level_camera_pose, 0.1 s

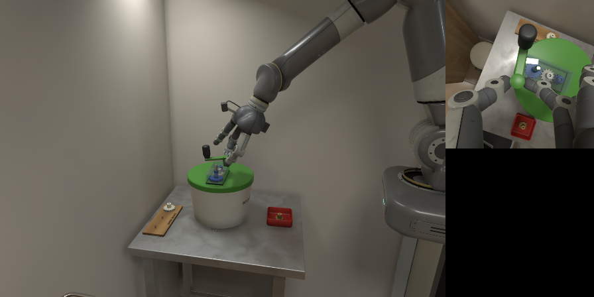R 19 340 924, -47 88 -1, -12 -5 99, 17, tips 0 -25 175, 30 106 172, 0 15 177, -30 106 172. Camera 612, 0 32 95, 100 0 0
R505585481453588499488495599017t500500500i500500500m500500500r500500500

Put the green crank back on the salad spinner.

R500585487449585491476495597002t500527488i500502499m500461478r500503498
